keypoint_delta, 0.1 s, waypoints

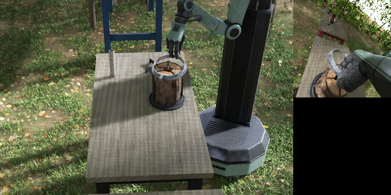R 165 1109 1926, 0 100 0, -48 0 -88, 26, tips 20 34 148, 31 79 151, 8 80 151, -14 52 68. Base. Camera 1412, 0 59 81, 100 0 0

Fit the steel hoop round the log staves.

R490512561492500489511501513t503526491i498484495m499483492r500499500 B500500500
